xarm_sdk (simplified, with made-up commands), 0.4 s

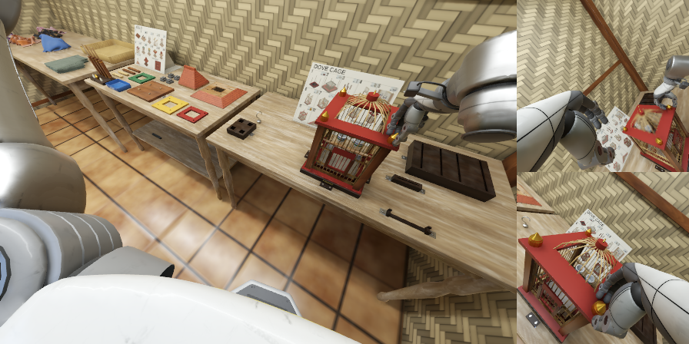R 610 -219 283, 0 -1 -100, 100 -6 0, 30, tips 15 27 134, 27 73 135, 7 75 135, -11 45 64. L 634 149 581, 22 -26 -94, -60 72 -34, 42, tips 14 -22 134, 25 -80 135, 7 -80 135, -11 -80 131. Base. Camera 129 24 584, 61 20 -77, 31 -95 0
right.set_servo_cartesian([609.8, -218.5, 282.5, -179.9, 0.8, 86.8])
right.set_gripper_position(249)
right.move_thumb(14.7, 27.3, 134.2)
right.move_index(26.6, 73.0, 135.5)
right.move_middle(6.8, 74.7, 135.3)
right.move_ring(-10.8, 45.1, 63.6)
left.set_servo_cartesian([634.0, 149.2, 581.5, -160.0, 0.1, -140.0])
left.set_gripper_position(343)
left.move_thumb(13.9, -21.9, 133.8)
left.move_index(25.3, -80.2, 135.3)
left.move_middle(6.5, -79.7, 135.4)
left.move_ring(-11.0, -80.2, 131.3)
base.move(0.0, 0.0, 0.0)

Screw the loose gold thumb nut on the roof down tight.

right.set_servo_cartesian([609.6, -221.3, 283.2, -180.0, 0.3, 126.9])
right.move_thumb(14.8, 27.5, 134.2)
right.move_index(26.6, 73.4, 135.5)
right.move_middle(6.8, 74.1, 135.4)
right.move_ring(-10.8, 43.9, 70.1)
left.set_servo_cartesian([634.3, 148.4, 581.1, -160.1, 0.1, -140.0])
left.set_gripper_position(344)
left.move_thumb(13.4, -21.8, 133.8)
left.move_ring(-11.1, -80.8, 131.3)
base.move(-0.1, -0.1, 0.0)
